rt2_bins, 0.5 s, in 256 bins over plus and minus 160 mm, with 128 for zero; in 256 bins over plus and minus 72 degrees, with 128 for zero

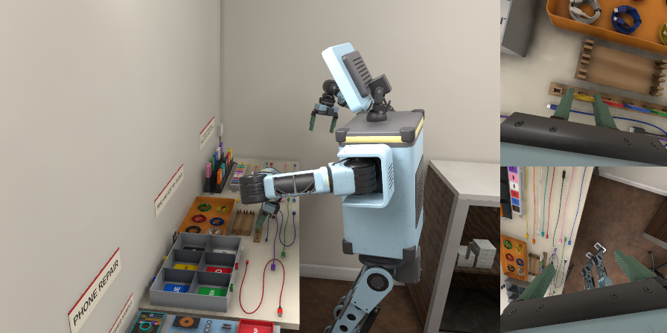R 346 -432 341, 9 15 -98, -63 -76 -17, 110. L 419 97 47, 35 13 -93, 35 -94 0, 35. Base. Camera -210 1465 872, 42 -84 -35, -89 -45 3

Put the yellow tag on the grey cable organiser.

0 128 128 128 128 128 128 0 128 128 155 128 128 128 198 128 128 128
